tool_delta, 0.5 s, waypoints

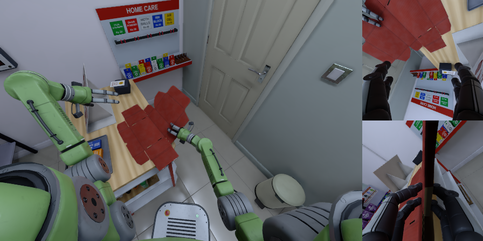R -64 667 474, -75 18 64, 53 74 41, 0, tips 18 -5 145, 18 8 146, -18 5 146, -18 -8 147. L -376 415 455, 24 76 61, -97 23 10, 126, tips 18 74 147, 18 -74 147, -18 -74 147, -18 74 147. Base. Head 5 52. Camera 1583, 0 79 62, 100 0 0

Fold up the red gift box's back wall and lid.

R486457504482501432500t500521486i500463474m500466476r500538474 L501500499r500500500 B500500500
